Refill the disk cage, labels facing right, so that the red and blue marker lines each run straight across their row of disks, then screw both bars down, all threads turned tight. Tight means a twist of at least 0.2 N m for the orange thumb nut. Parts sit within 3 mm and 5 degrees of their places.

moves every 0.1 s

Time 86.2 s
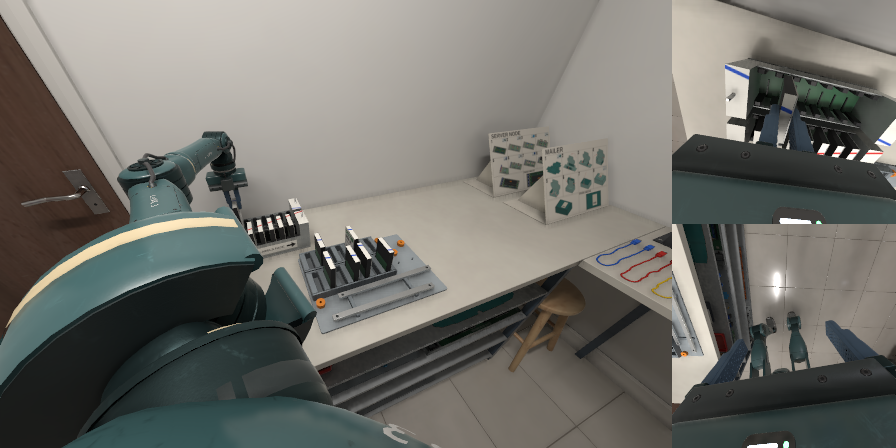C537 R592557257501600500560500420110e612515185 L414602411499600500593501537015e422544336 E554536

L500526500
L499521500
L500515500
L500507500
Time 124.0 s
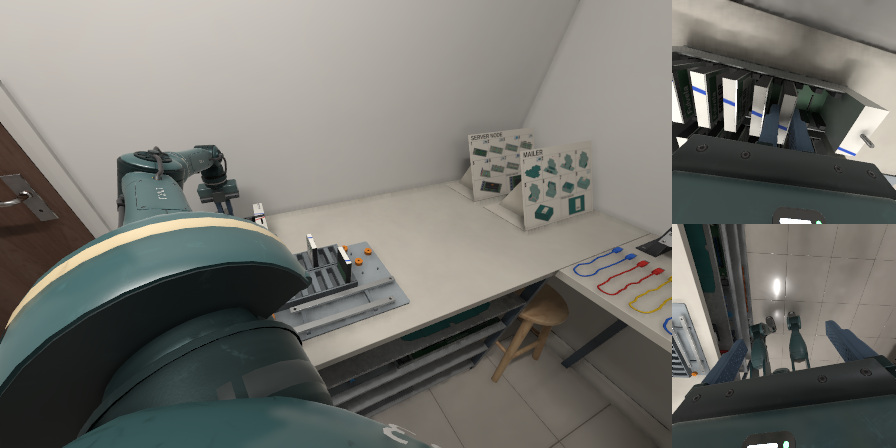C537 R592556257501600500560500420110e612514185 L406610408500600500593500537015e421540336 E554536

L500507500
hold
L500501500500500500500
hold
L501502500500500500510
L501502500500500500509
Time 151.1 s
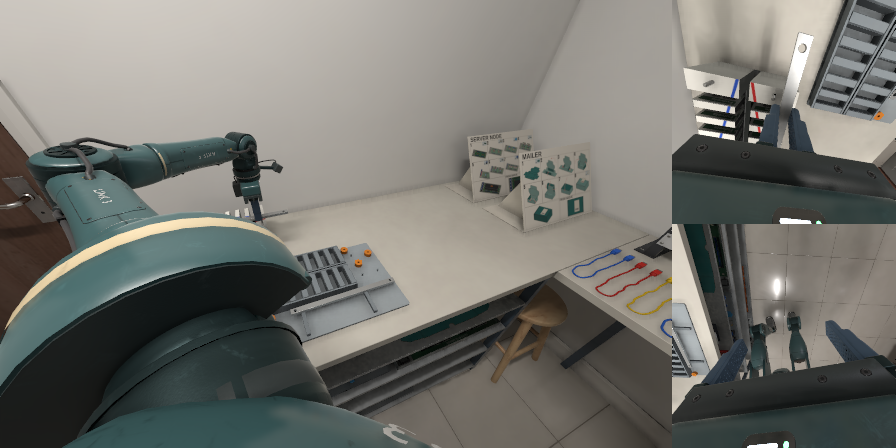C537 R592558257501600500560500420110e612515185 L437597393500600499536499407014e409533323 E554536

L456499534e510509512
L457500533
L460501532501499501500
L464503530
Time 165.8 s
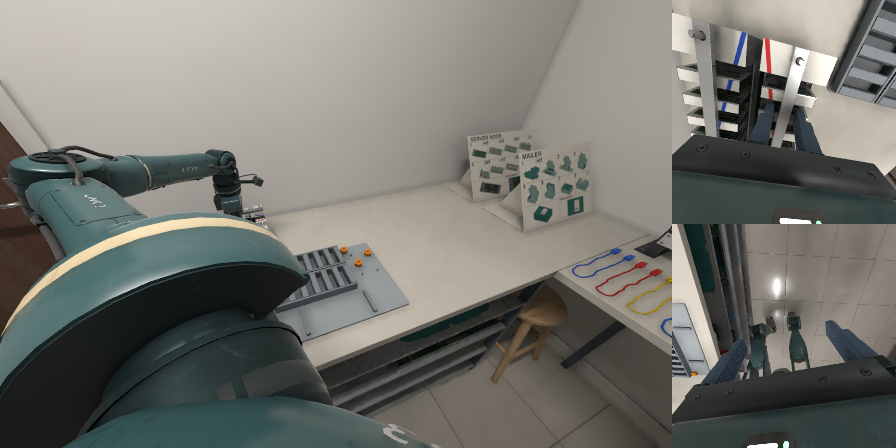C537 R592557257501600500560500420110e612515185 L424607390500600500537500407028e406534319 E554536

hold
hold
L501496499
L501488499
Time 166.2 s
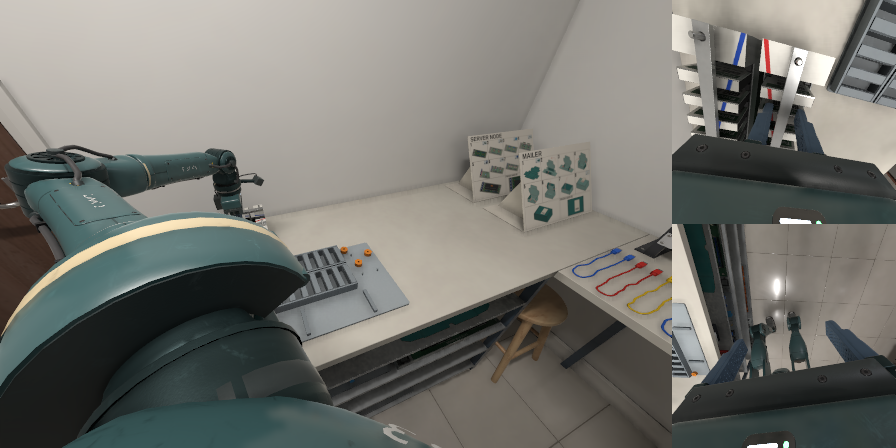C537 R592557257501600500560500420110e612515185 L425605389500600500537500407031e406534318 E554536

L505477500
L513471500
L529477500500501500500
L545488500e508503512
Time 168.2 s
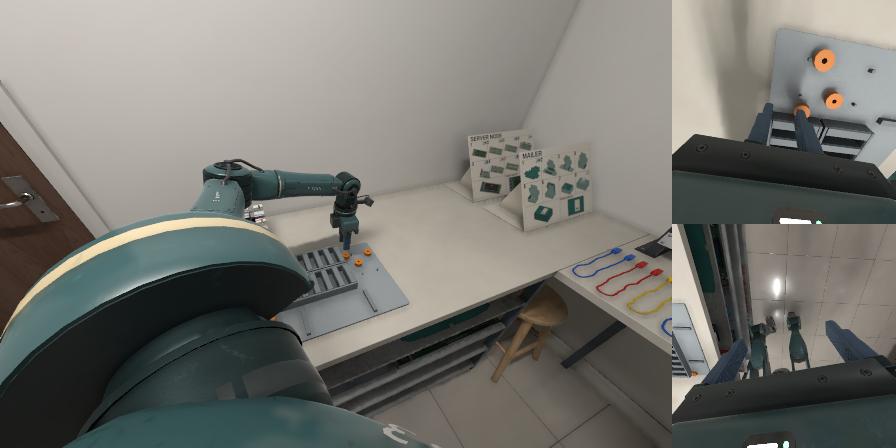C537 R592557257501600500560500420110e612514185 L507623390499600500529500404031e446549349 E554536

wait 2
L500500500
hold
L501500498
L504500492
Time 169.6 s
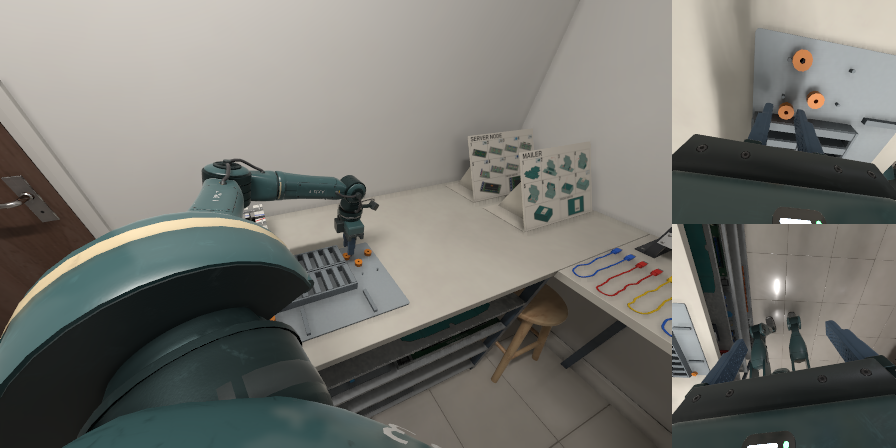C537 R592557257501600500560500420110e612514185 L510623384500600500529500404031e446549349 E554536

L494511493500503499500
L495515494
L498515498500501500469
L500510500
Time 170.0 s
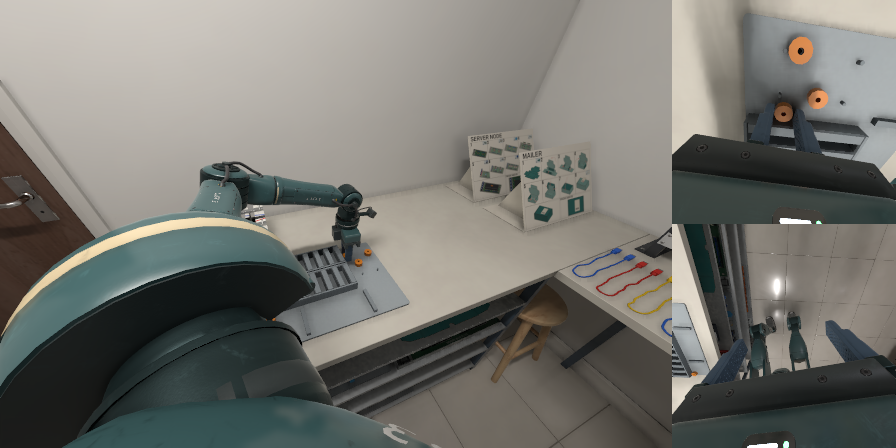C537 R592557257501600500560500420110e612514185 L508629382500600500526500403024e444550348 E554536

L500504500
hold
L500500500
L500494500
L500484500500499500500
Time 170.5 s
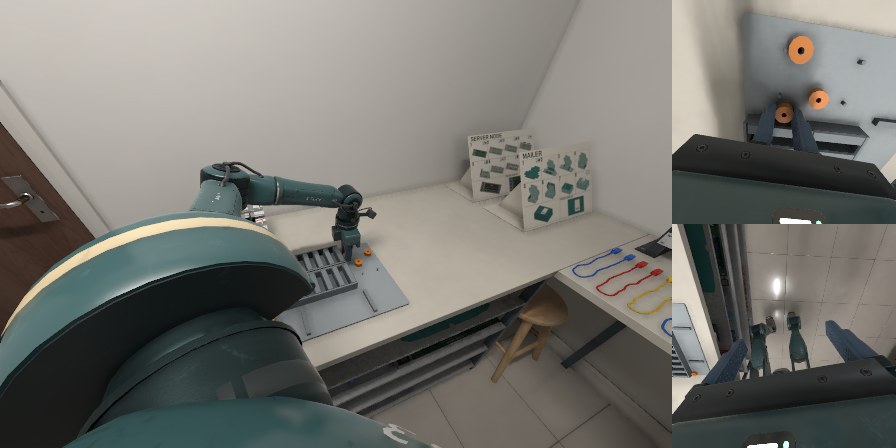C537 R592557257501600500560500420110e612515185 L508629381500600500526500403023e444550348 E554536

L498469500500498500500
L495457499499495500500
L486452499499488500500
L477454498500480500500
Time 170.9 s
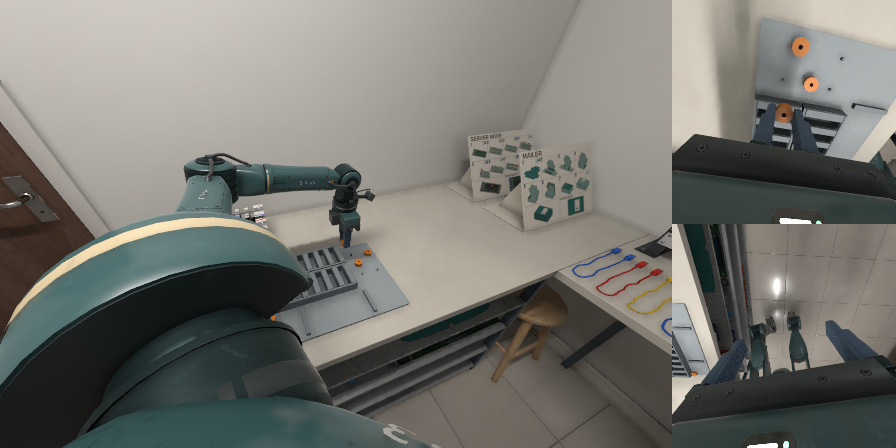C537 R592557257500600500560500420110e612514185 L507614381501600500532500405023e439545346 E554536

L467461497500470500500
L459469496499463500500
L454478496499460500500
L452485496499458501500
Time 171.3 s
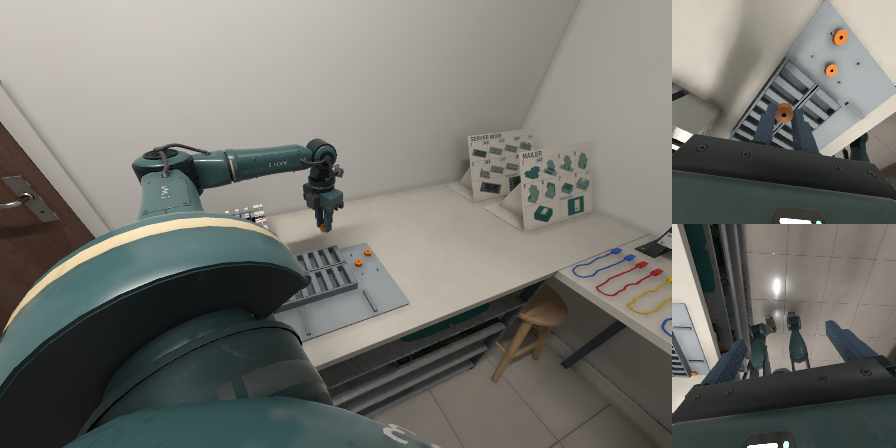C537 R592557257500600500560500420110e612514185 L488597380501600500577499436023e425539338 E554536

L452490496499457501500
L452494496500457500500e471491473
L452497496500457500500e473494472
L452499496500457500500
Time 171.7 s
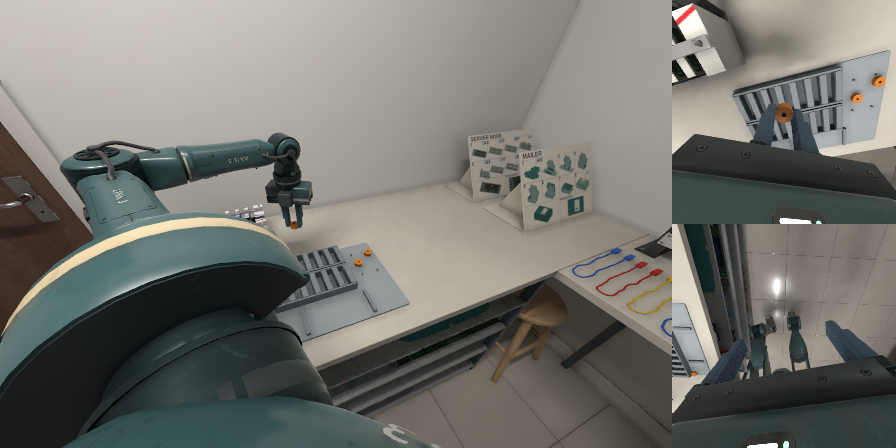C537 R592557257500600500560500420110e612514185 L470594378501600500599499488023e412536326 E554536

L453501496500457500500
L452500496500457501500
L451500496499456501500e484495474
L452500496499457500500e486497475
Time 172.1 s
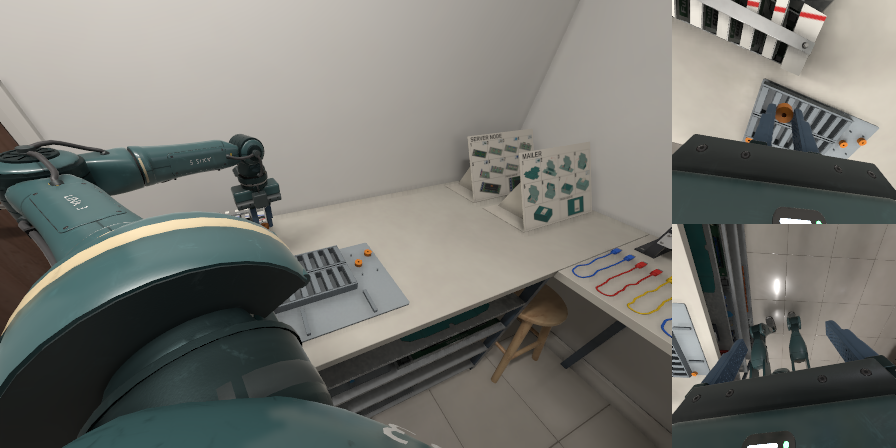C537 R592557257500600500560500420110e612515185 L449594376500600500586500551023e403532314 E554536

L452500496500457500500e488495476
L451500496500457501500e490495478
L452500497500457500500e492497481
L453501496500457500500e493496481
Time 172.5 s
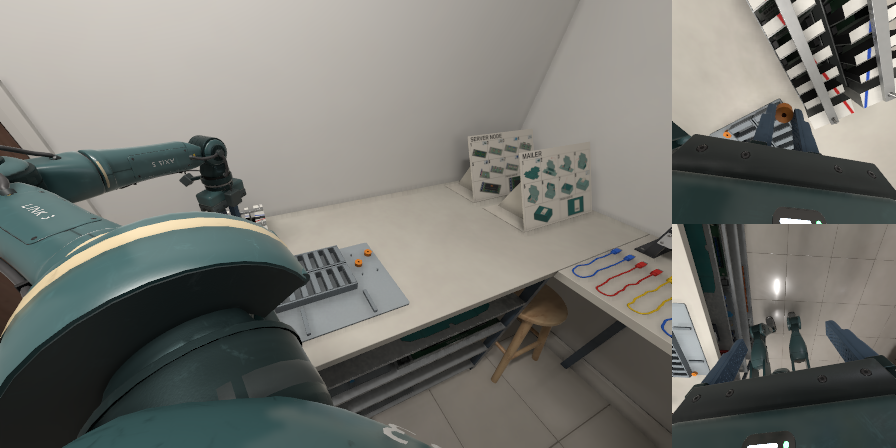C537 R592557257501600500560500420110e612515185 L425594374501600500529500596023e399530304 E554536

L452500496500457501500e495495485
L452500496500457501500e496497487
L452500496500457500500e497497489
L452500496500457500500e498497492
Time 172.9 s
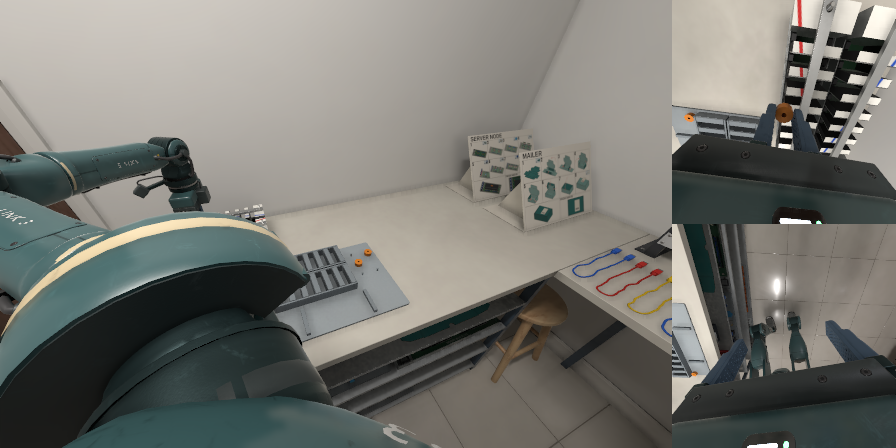C537 R592557257500600500560500420110e612515185 L404594373501600500465500594023e397529298 E554536

L451500496500457500500e499498495
L452500496500458500500e499502499
L454502496499459501500e500504503
L459504497500463501500
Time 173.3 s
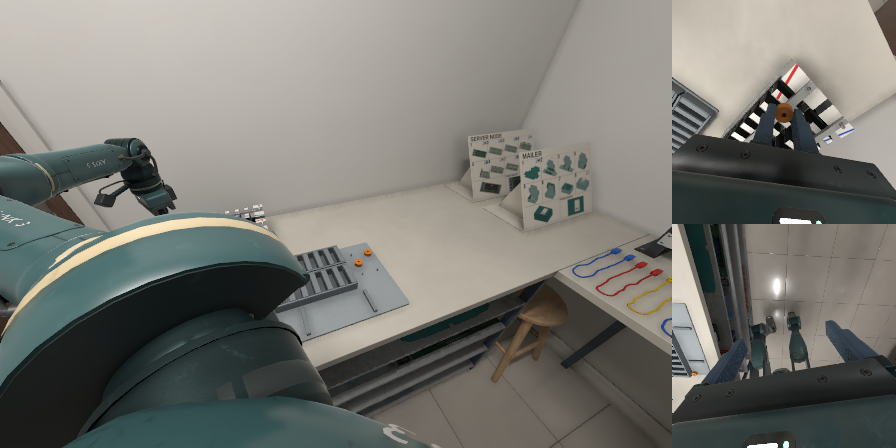C537 R592557257501600500560500420110e612515185 L383595371501600500416501554023e397530297 E554536

L471508498500474501500
L485509499500486500500
L495507500
hold
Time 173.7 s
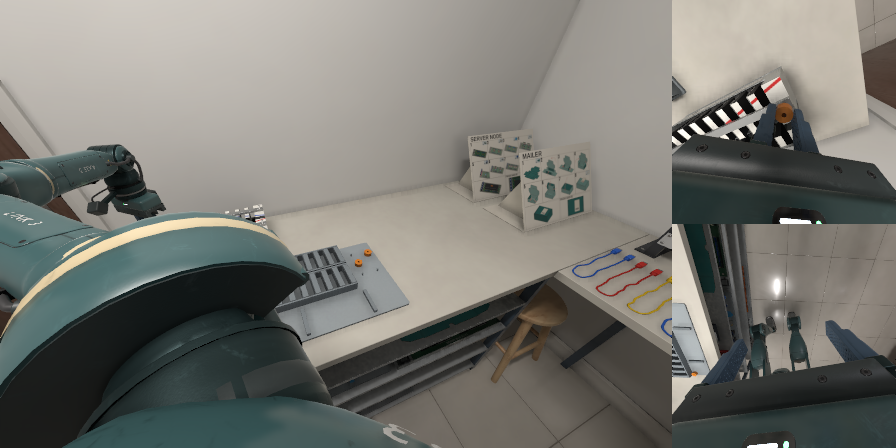C537 R592557257501600500560500420110e612515185 L375598370501600500405501530023e397531299 E554536

L500500500
hold
hold
L500501500
L500503501
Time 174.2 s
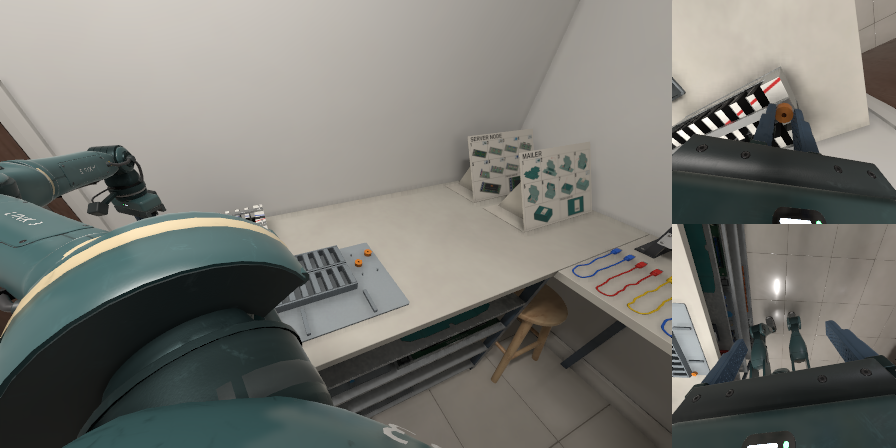C537 R592557257501600500560500420110e612515185 L375598370500600500405501530023e397531299 E554536

L501504501500505500500
L501503500500512500500
L500503500500516501500
L500502500500515500500
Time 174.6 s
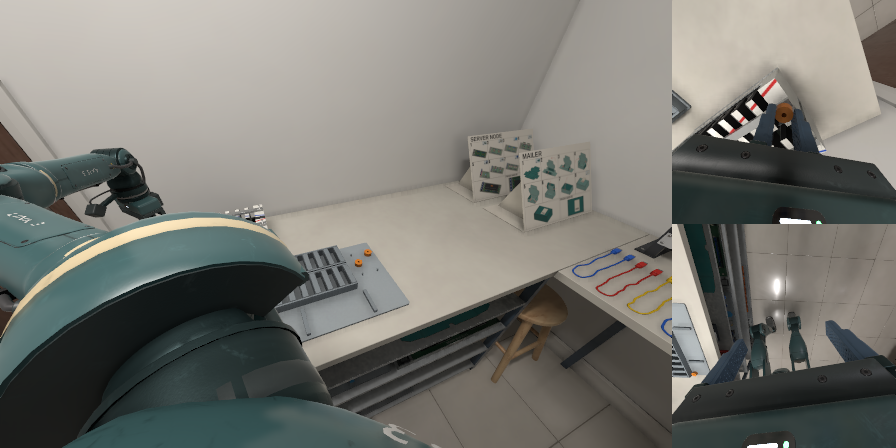C537 R592557257501600500560500420110e612515185 L375600370500600500412500547023e397532299 E554536

L500502500500504500500
L500502500500494500500
L500501500500493500500
hold
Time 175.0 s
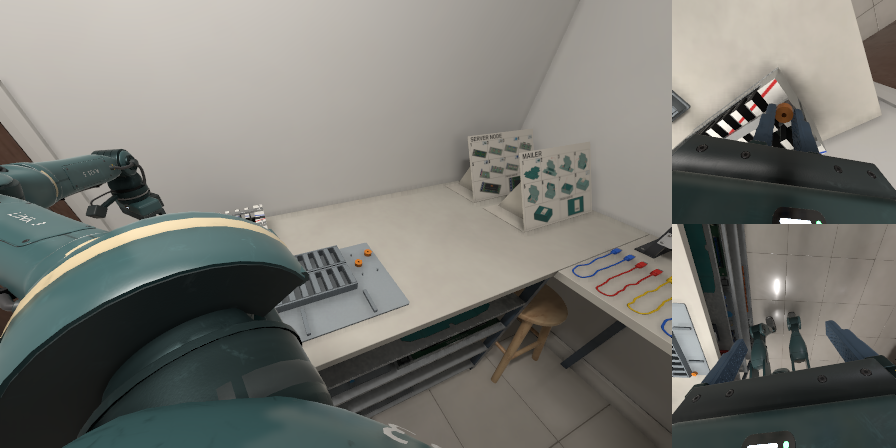C537 R592557257501600500560500420110e612515185 L375600370500600500410500544023e397532299 E554536

hold
L500503499500492500500
L500505499500490500500
L500504499500512500500e499505498
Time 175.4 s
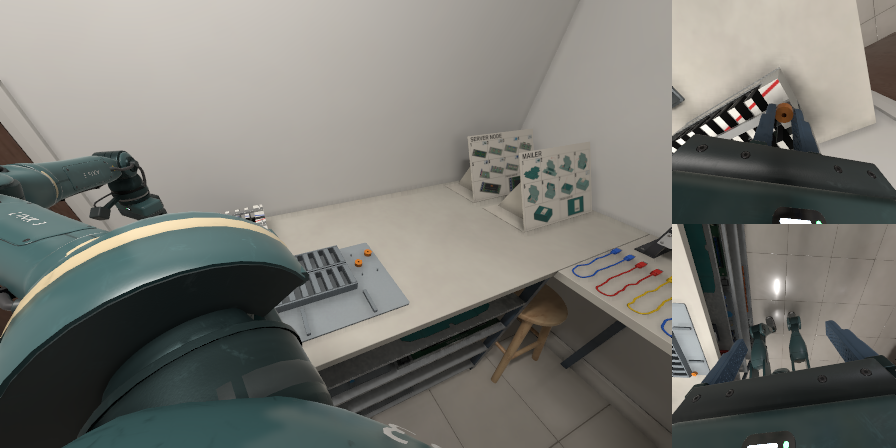C537 R592557257501600500560500420110e612515185 L375601370500600500406500535023e397532299 E554536

L500503499500539500500e498509498
L500503499500552500500
L500503499500555500500
L500503499500555500500
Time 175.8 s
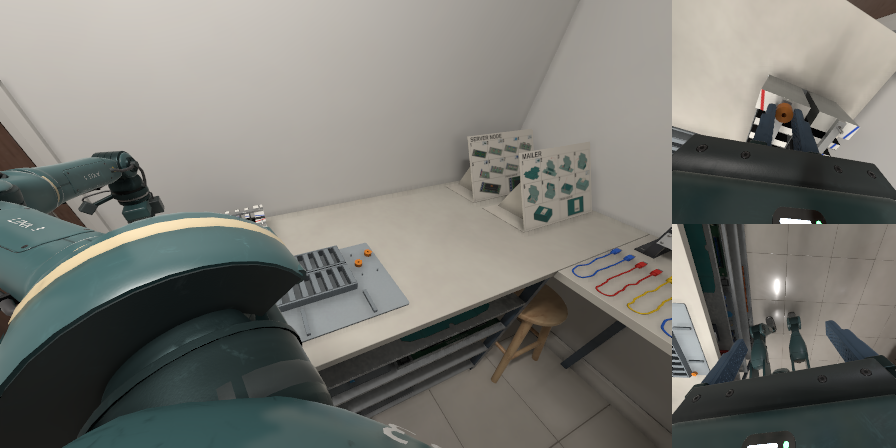C537 R592557257501600500560500420110e612515185 L375601370500600500458500591023e396534299 E554536

L500503499500555500500e499506497
L500503499500555500500
L500503499500556500500
L500503499500556500500e499505498
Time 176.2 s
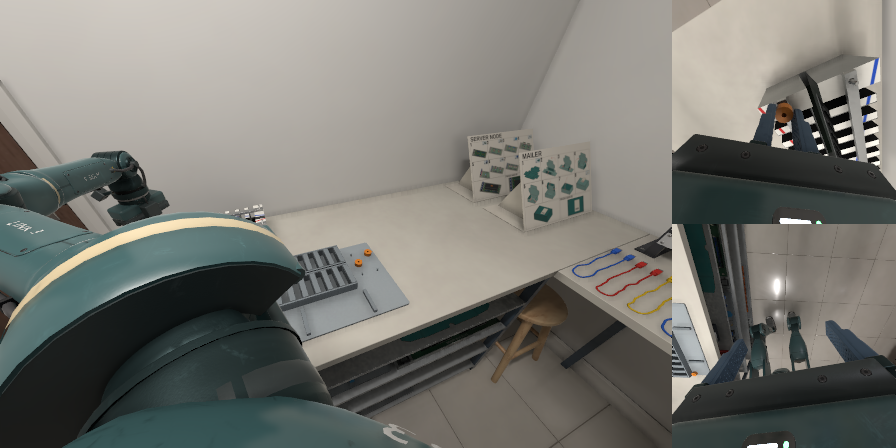C537 R592557257500600500560500420110e612515185 L375601370500600500537500593023e396535298 E554536

L500503499500556500500
L500503499500555500500
L500503499500555500500e499505499
L500503499500555500500
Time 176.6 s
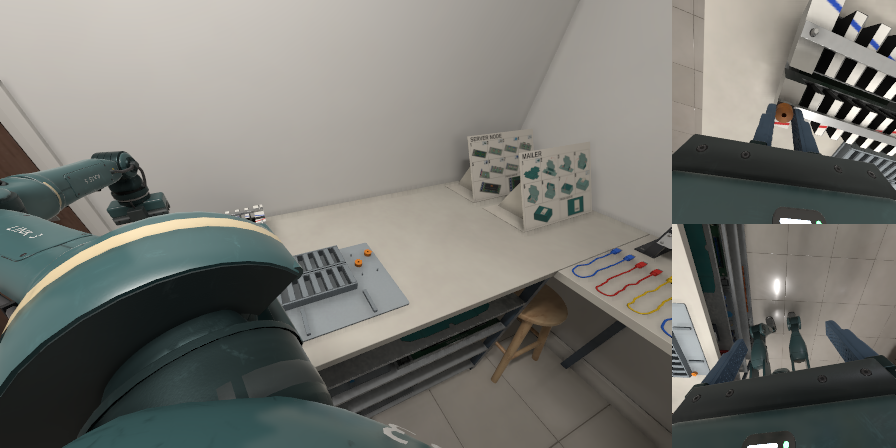C537 R592557257500600500560500420110e612515185 L375601370500600500593500538023e396537298 E554536

L500503499500556500500
L500503499499556500500e500504500
L500503499499555500500
L500503499500555500500
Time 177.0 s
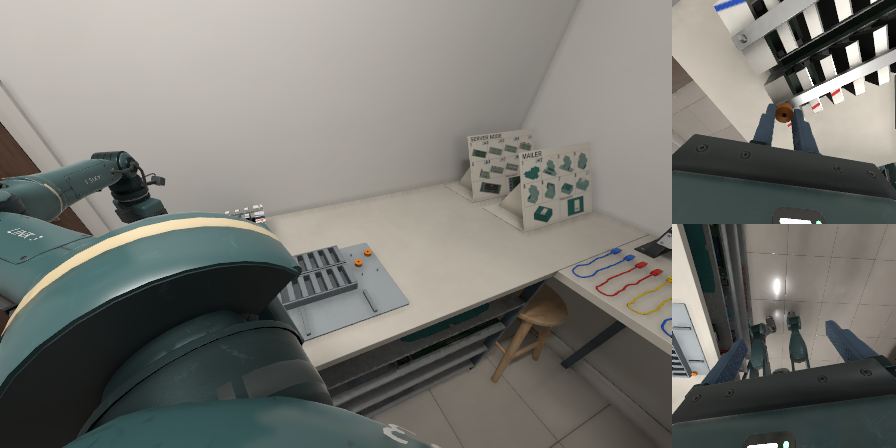C537 R592557257500600500560500420110e612515185 L375601370500600500591500458023e396538298 E554536

L500503499500555500500e499505500
L500503499499556500500
L500503499499556500500
L500503499500555500500e499505499
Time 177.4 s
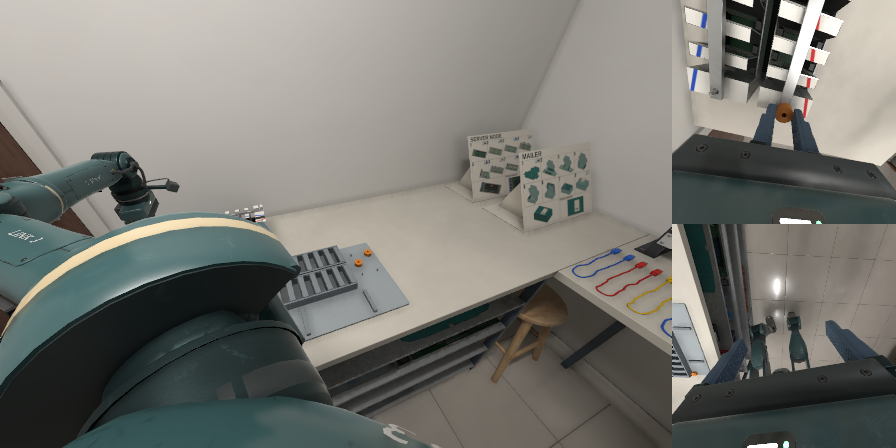C537 R592557257500600500560500420110e612515185 L375601370500600500532500405023e396538298 E554536

L500503499500555500500
L500503499500556500500
L500503499500556500500e499504500
L500503499500555500500
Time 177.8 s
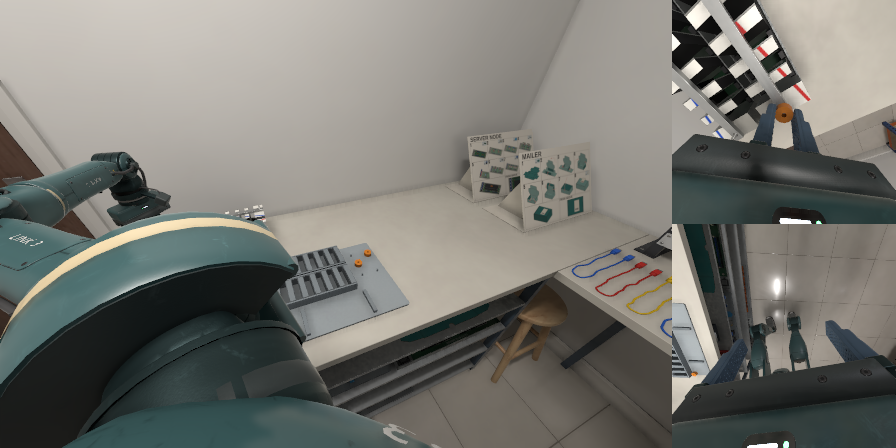C537 R592558257500600500560500420110e612515185 L375601370500600500452500412023e396540298 E554536

L500503499500551500500
L500503499499532500500
L500503499499513500510
L500503499500503500508
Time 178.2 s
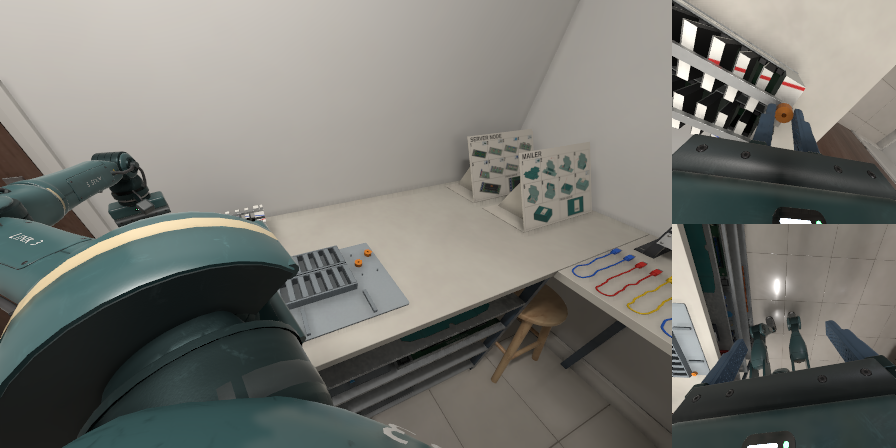C537 R592557257501600500560500420110e612515185 L375602370500600500422500437029e396540298 E554536

hold
hold
L500499500500496500500
L500499500499478500500e500502501
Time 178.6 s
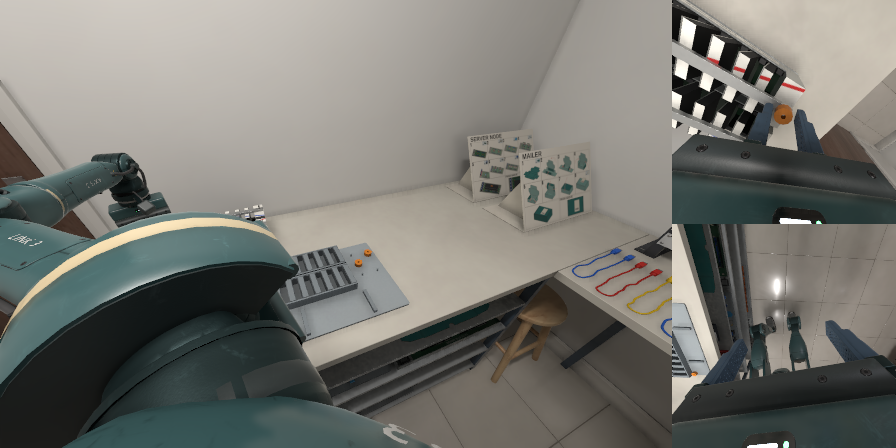C537 R592557257501600500560500420110e612515185 L375602370500600500426500432031e396540297 E554536

L500500500499458500500
L500500500500448500500
L500500500500447500500
L500500500500446500500e500501499
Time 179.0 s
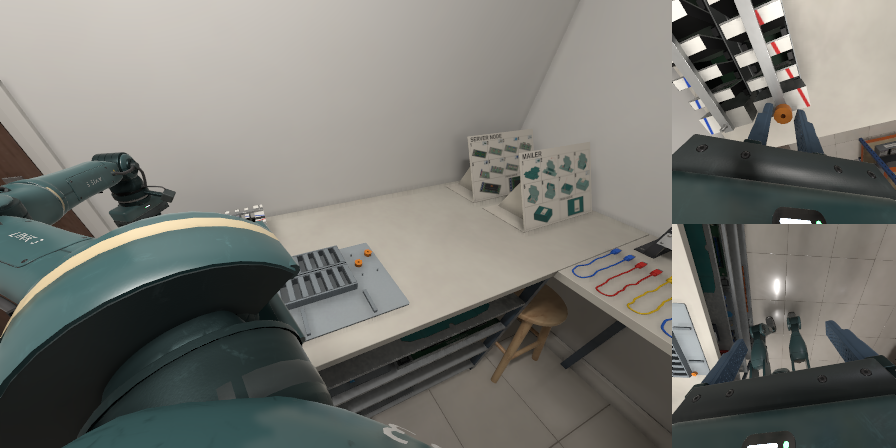C537 R592557257501600500560500420110e612515185 L375602370500600500493500400031e396539298 E554536

L500500500500446500500
L500500500500446500500
L500500500500446500500e500497500
L500500500500446500500
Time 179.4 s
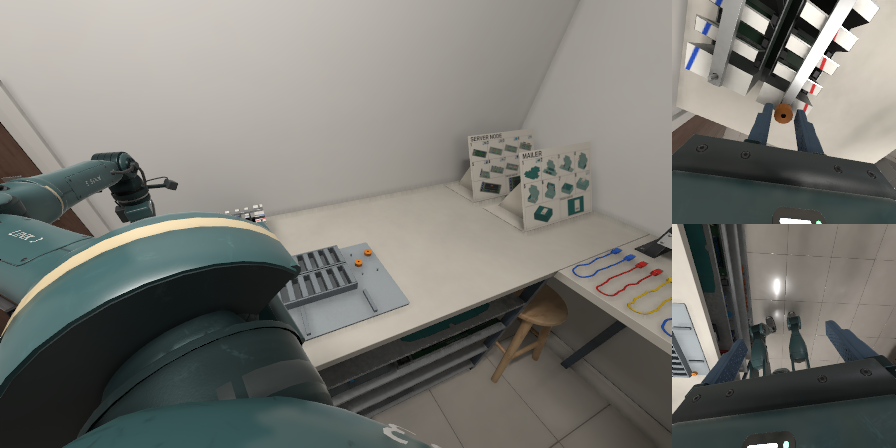C537 R592557257501600500560500420110e612514185 L375601370500600500568500426031e396538298 E554536

L500500500500446500500e500499499
L500500500500446500500
L500500500500446500500e500499499
L500500500500446500500
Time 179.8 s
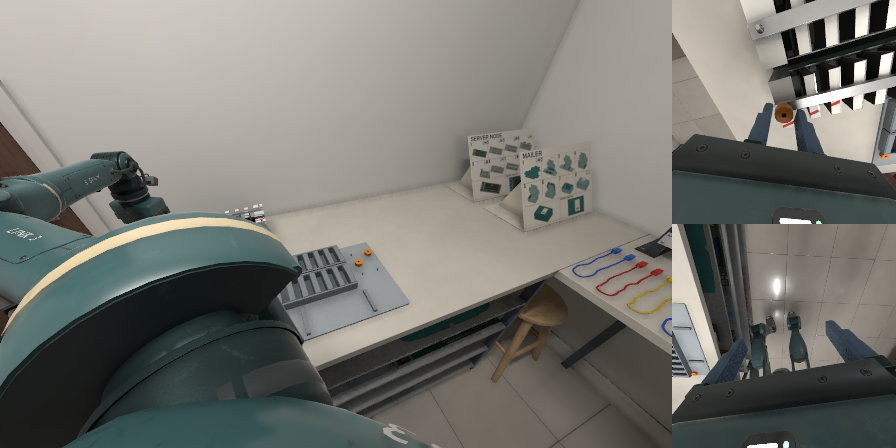C537 R592557257501600500560500420110e612514185 L375601370500600500599500489031e396537298 E554536

L500500500500447500500e500498500
L500500500499447500500
L500500500499447500500e501498501
L500500500500446500500
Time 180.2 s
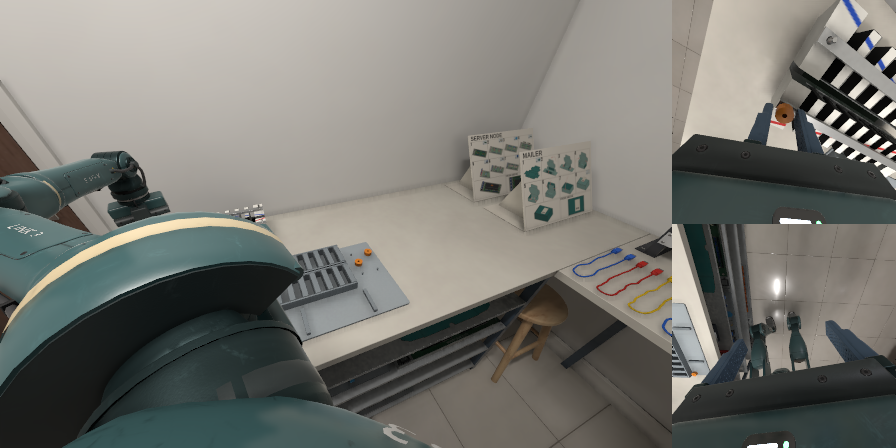C537 R592557257501600500560500420110e612514185 L375601370500600500578500563031e396536298 E554536

L500500500500446500500e500498499
L500500500500447500500
L500500500500447500500
L500500500499446500500e501498501
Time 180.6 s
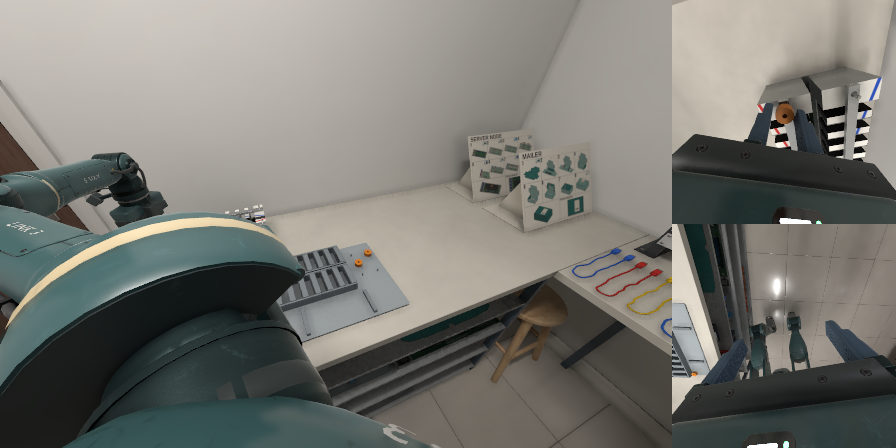C537 R592557257501600500560500420110e612515185 L375602370500600500509500600031e396535298 E554536

L500500500499446500500
L500500501500447500500
L500500500500447500500e500498500
L500500500500446500500
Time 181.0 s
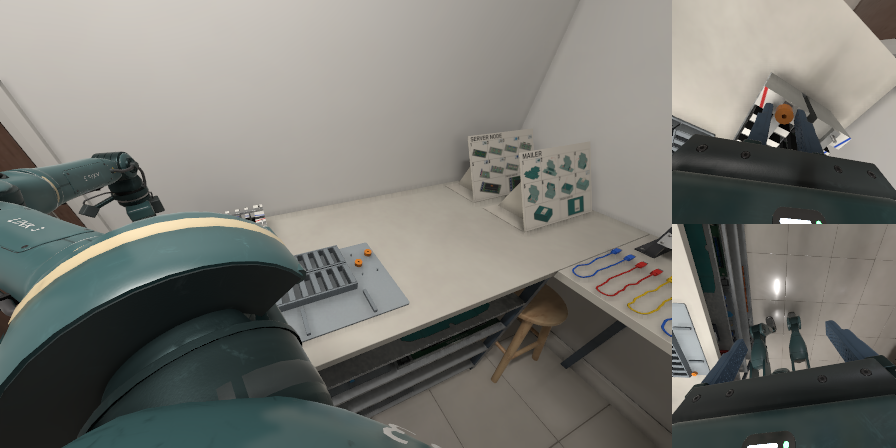C537 R592557257501600500560500420110e612515185 L375602370500600500427500568031e397534299 E554536

L500500500500450500500
L500500500500469500500
L500500500500489500500
L500500500
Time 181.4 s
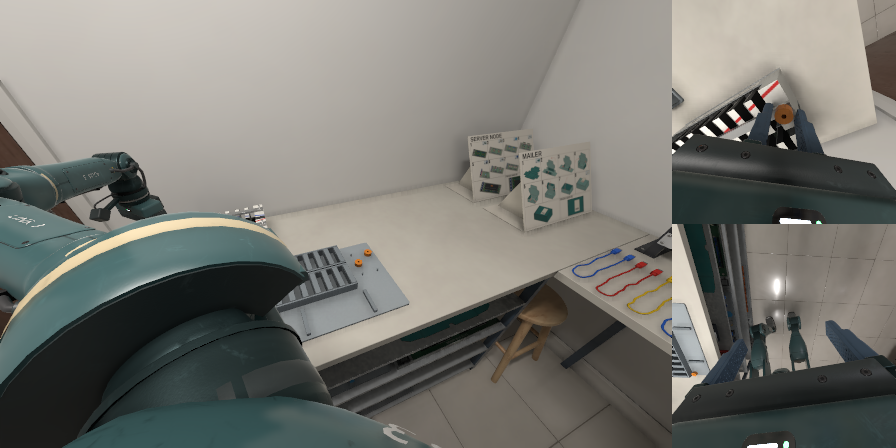C537 R592557257501600500560500420110e612515185 L375602370500600500407500536031e397532299 E554536

hold
L500500500500500500469
hold
hold
hold
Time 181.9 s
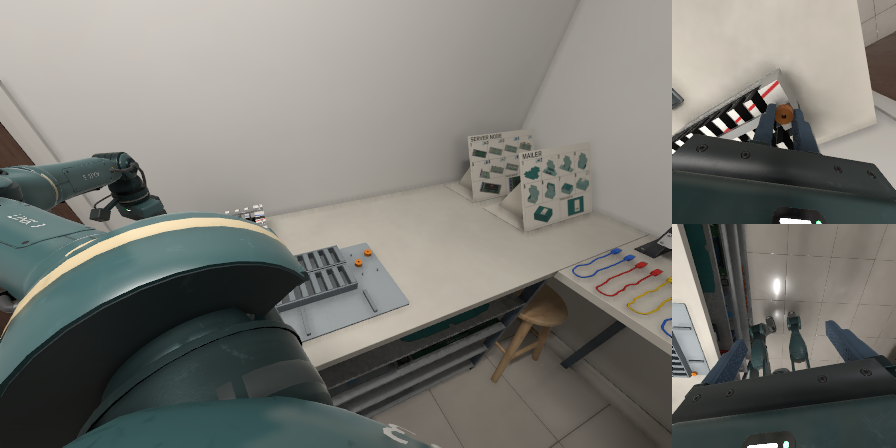C537 R592557257501600500560500420110e612515185 L375602370500600500407500536024e397532299 E554536

L500500500500504500500
L500500500500523500500e499505500
L500500500500542500500
L500500500500552500500
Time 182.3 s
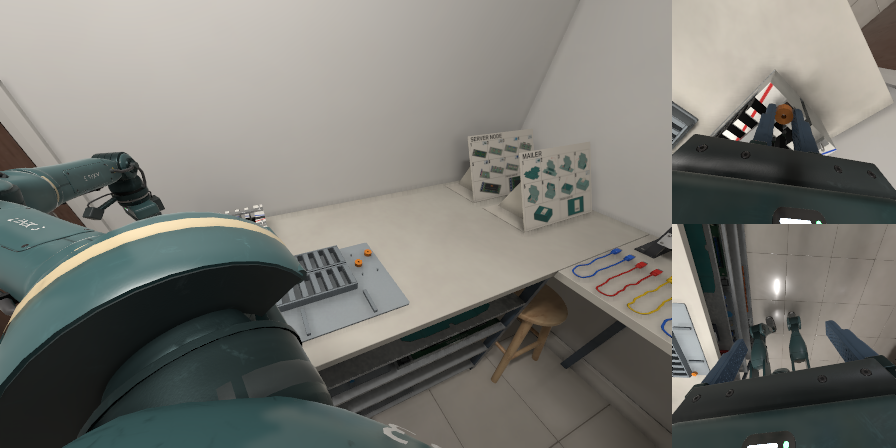C537 R592557257501600500560500420110e612515185 L375602370500600500423500564023e397534299 E554536

L501500500500553500500e499506500
L501500500500554500500
L501500500500553500500
L501500499500554500500
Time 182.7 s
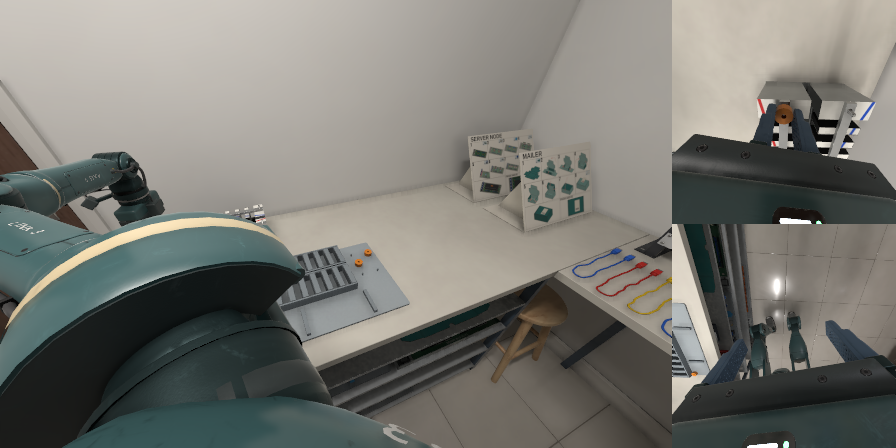C537 R592557257501600500560500420110e612515185 L375602370500600500492500600023e397535298 E554536

L501500499500554500500e499505498
L501500499500554500500
L501500499500554500500
L501500499500554500500
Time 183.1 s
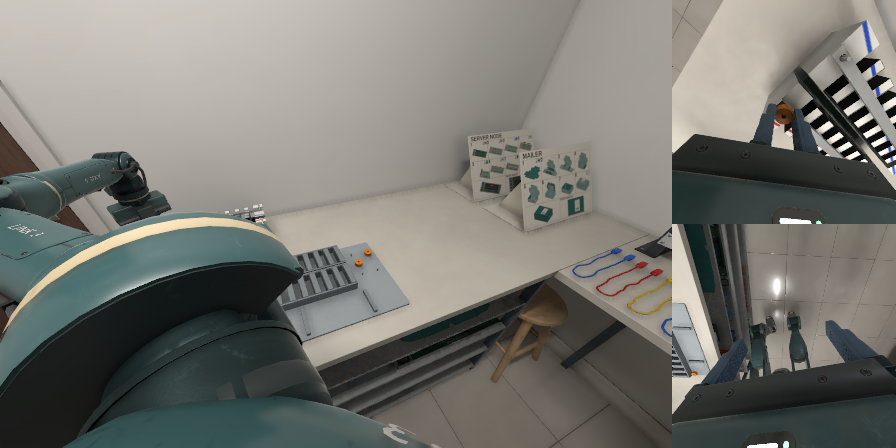C537 R592557257501600500560500420110e612514185 L375602370500600500559500581023e396536298 E554536

L501500499500554500500e499505499
L501500499500554500500
L501500498500554499500
L500500498500553500500e499503499
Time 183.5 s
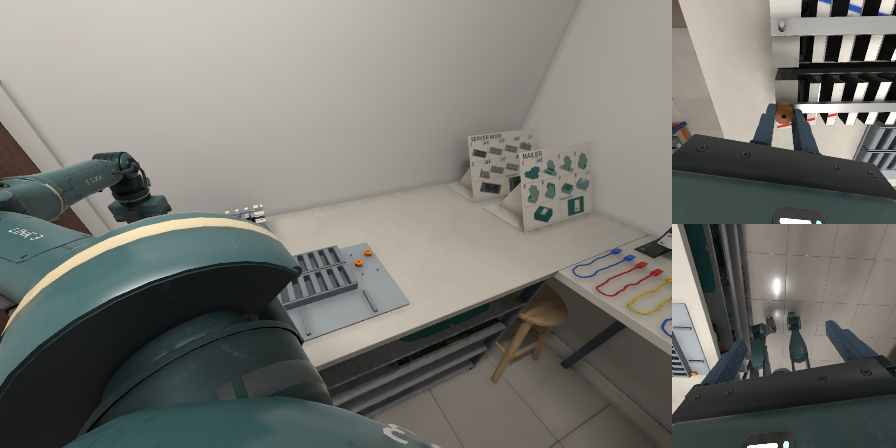C537 R592557257501600500560500420110e612515185 L375602370500600500600500503023e396537298 E554536

L500500498500553500500
L500500498500554500500
L500500498500553500500e499502500
L500500499499553500500
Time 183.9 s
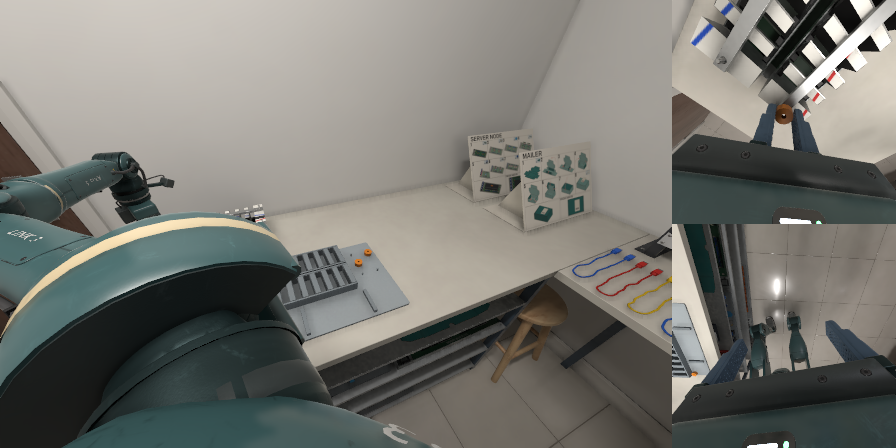C537 R592557257501600500560500420110e612515185 L375602370500600500571500430023e396538298 E554536

L500500499500553500500e499504500
L500500499500554500500
L499500499500554500500
L499500499500553500500e500501500
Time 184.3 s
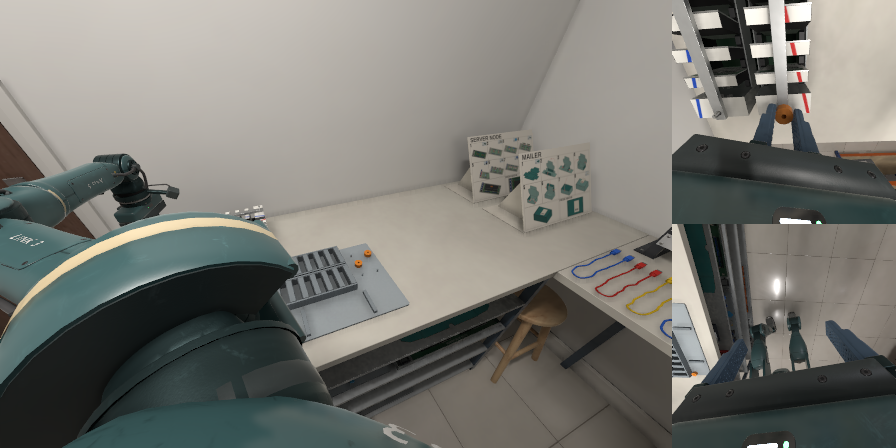C537 R592558257501600500560500420110e612515185 L375603370500600500499500400023e396540298 E554536

L499500499500554500500
L499500499500554500500e499504500
L500500500500550500500
L500500500500532500500
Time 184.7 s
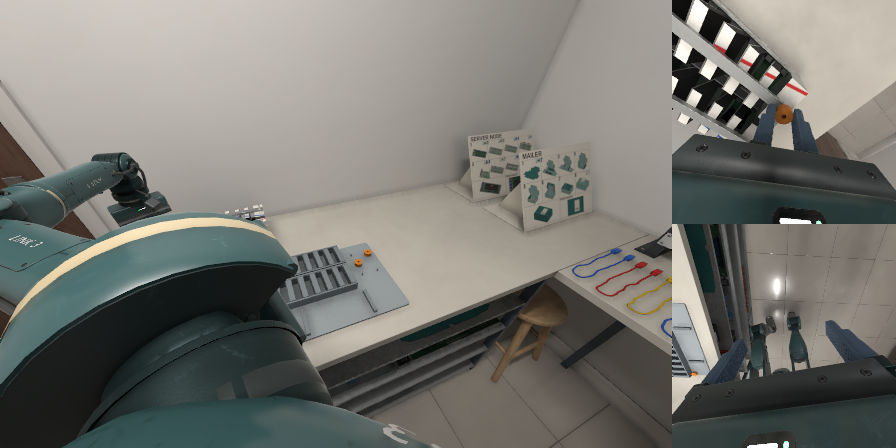C537 R592557257501600500560500420110e612515185 L375602370500600500429500430023e396540297 E554536

L500500500500512500510
L500500500500502500508
hold
hold
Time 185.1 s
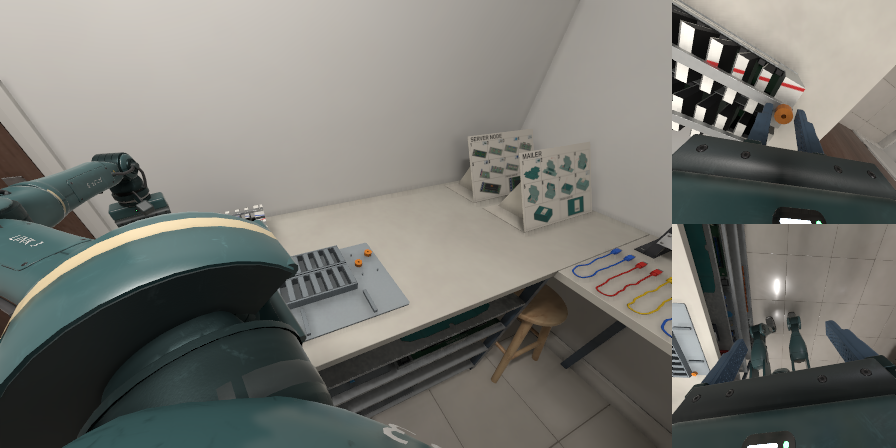C537 R592557257501600500560500420110e612515185 L375602370500600500422500438031e396540298 E554536

L500500500500496500500
L500500500500477500500
L500500500500457500500e500499500
L500500500500449500500
